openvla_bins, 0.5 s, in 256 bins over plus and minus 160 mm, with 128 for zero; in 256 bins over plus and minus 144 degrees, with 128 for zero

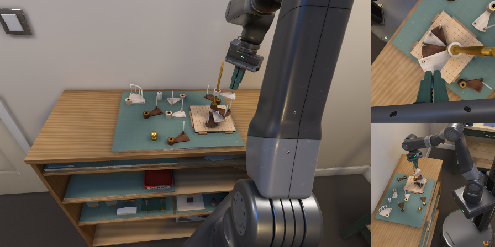R 173 -134 733, -21 82 53, -77 -47 43, 3. Base. Camera 1409, 7 -74 -67

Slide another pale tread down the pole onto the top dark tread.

126 148 146 128 128 128 0 128 128 128
